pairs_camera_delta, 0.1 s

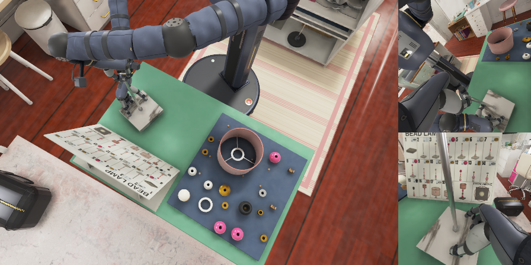R -275 -117 1124, 44 61 66, -64 73 -24, 55, tips 20 -1 125, 17 95 126, 6 43 73, -10 41 64, -21 39 58. L -258 -185 869, 0 30 96, -96 27 -9, 0, tips 17 -37 124, 16 -56 126, 6 -45 63, -10 -43 56, -22 -42 51. Base. Camera 1081, 0 -30 -95

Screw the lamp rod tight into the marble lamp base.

R: position x=+2 y=+2 z=+12 rotation rx=+0.9 ry=-0.1 rz=+0.1 grip=+1 thumb thumb_x=-5 thumb_y=-1 thumb_z=+0 index index_x=-1 index_y=+0 index_z=+0 middle middle_x=+0 middle_y=+0 middle_z=+0 ring ring_x=+0 ring_y=+0 ring_z=-1 little little_x=+0 little_y=+0 little_z=+0 | L: position x=-1 y=+2 z=+0 rotation rx=+0.0 ry=-0.1 rz=-0.5 thumb thumb_x=+1 thumb_y=+0 thumb_z=+0 index index_x=+0 index_y=+0 index_z=-1 middle middle_x=+0 middle_y=+0 middle_z=+0 ring ring_x=+0 ring_y=+0 ring_z=+0 little little_x=+0 little_y=+0 little_z=+0 | base forward=+0 left=+0 turn_left=+0.0
